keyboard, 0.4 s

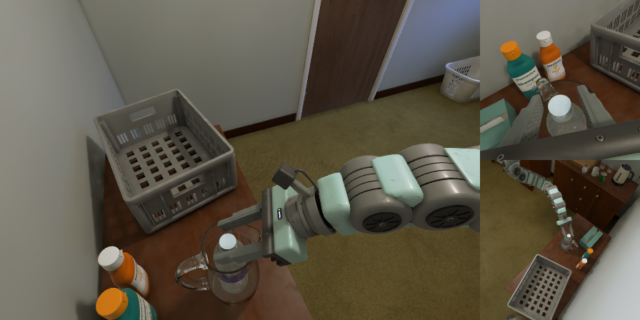R -44 415 194, -80 60 4, 5 0 100, 51. Camera 635, -3 73 68, 100 4 0

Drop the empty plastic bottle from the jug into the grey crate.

> x40
